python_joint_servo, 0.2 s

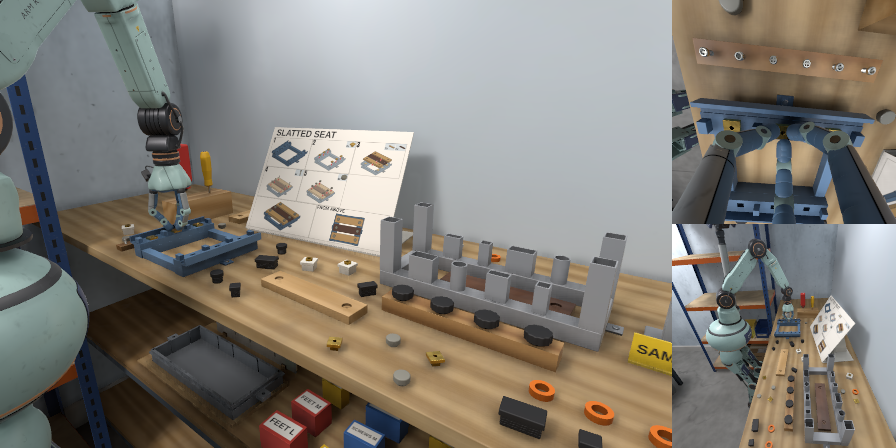R joints -25 34 117 -6 25 55, 387 188 53, 0 -1 -100, 92 -40 0, 10, tips 0 -14 146, 11 6 145, -10 6 145. Torso joints 307. Base. Camera -107 -726 354, 74 60 -30, 63 -78 -2
arm.servo_j([-0.440, 0.592, 2.034, -0.109, 0.434, 0.952])
arm.gripper.move(0.010)
arm.move_thumb(0.000, -0.014, 0.146)
arm.move_index(0.011, 0.006, 0.145)
arm.move_middle(-0.010, 0.006, 0.145)
torso.move(0.307)
base.move(0.000, 0.000, 0.000)

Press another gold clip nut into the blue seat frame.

arm.servo_j([-0.439, 0.615, 2.026, -0.112, 0.419, 0.955])
arm.gripper.move(0.013)
arm.move_index(0.013, 0.007, 0.147)
arm.move_middle(-0.013, 0.008, 0.147)
